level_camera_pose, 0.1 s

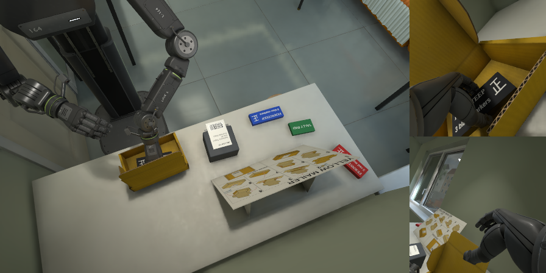R -282 636 303, 72 69 -9, 53 -63 -57, 52, tips 13 7 105, 18 72 105, 4 72 105, -10 72 102, -24 74 92. L -202 963 289, 1 100 -3, -18 3 98, 46, tips 13 -5 105, 18 -64 105, 4 -64 105, -10 -64 102, -23 -62 92. Base. Camera 1740, 0 92 39, 100 0 0
R430659326572569491553437443052t500500500i500500500m500500500r500500500l500500500 L449741322501600497482503598046t500500500i500500500m500500500r500500500l500500500 B500500500

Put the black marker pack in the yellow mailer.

Ri500501500 L449741322501600497482503598033t500501500i500501500m500501500r500501500l500501500
